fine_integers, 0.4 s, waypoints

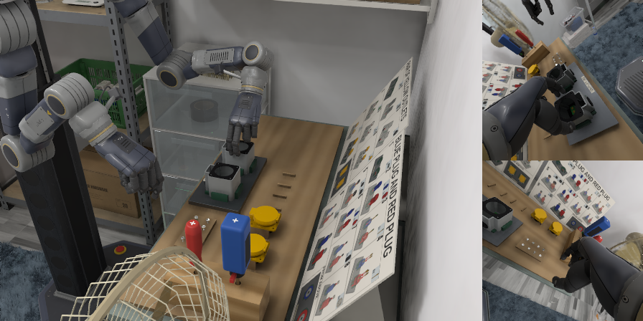R 369 -254 174, 0 0 -100, 100 -1 0, 26, tips 15 18 124, 15 75 125, 6 43 74, -10 41 66, -21 39 60. L 465 95 102, 0 0 -100, 1 100 0, 67, tips 15 -6 124, 24 -88 125, 6 -88 125, -10 -40 66, -21 -39 59. Base. Camera 806 -897 743, -27 79 -55, 95 31 -1
36937,-25416,17387,22314,22097,-10,2605,1489,1808,12449,1516,7511,12512,616,4317,7405,-996,4059,6565,-2143,3871,5981,46484,9479,10155,-220,-31407,14,6652,1507,-612,12405,2392,-8763,12517,631,-8764,12515,-959,-3999,6569,-2118,-3898,5930,0,0,0

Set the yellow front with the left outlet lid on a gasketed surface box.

36934,-25399,17392,22312,22096,-15,2619,1472,1792,12448,1514,7501,12509,615,4322,7421,-999,4064,6567,-2118,3865,5982,46492,9479,10158,-224,-31410,15,5928,1513,-1018,12405,2394,-8376,12517,629,-8430,12515,-1019,-3998,6598,-2128,-3897,5908,14,4,-1
